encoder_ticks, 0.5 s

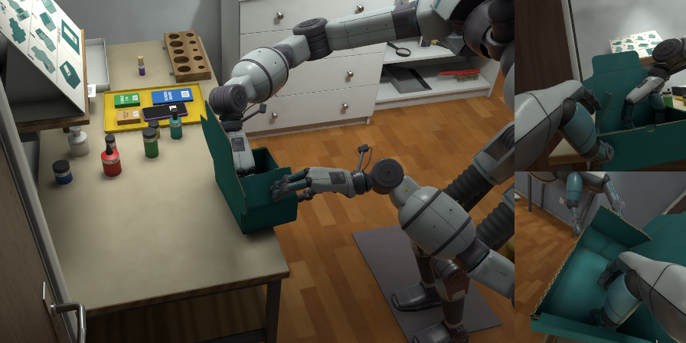R joints 89 36 -68 84 93 -66 -49, 761 -64 823, 0 0 -100, 5 100 0, 54, tips 21 20 153, 30 96 154, 5 94 154. L joints 40 36 -40 130 -23 -57 81, 667 70 897, 64 -34 -69, -77 -23 -60, 84, tips 21 -6 153, 29 -110 154, 6 -110 154. Torso joints 429. Base. Camera 1041 1091 1913, -20 -73 -66, -97 25 2
3060,2453,1276,3008,3110,1301,1494,54,21,20,153,30,96,154,5,94,154,2499,2459,1595,3529,1786,1402,2971,84,21,-6,153,29,-110,154,6,-110,154,429,0,0,2048

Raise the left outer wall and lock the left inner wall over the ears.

3050,2450,1274,2997,3110,1308,1479,50,22,23,153,30,93,154,5,94,154,2739,2579,1487,3456,2328,1450,2752,84,21,-6,153,31,-110,154,6,-111,154,429,0,0,2048
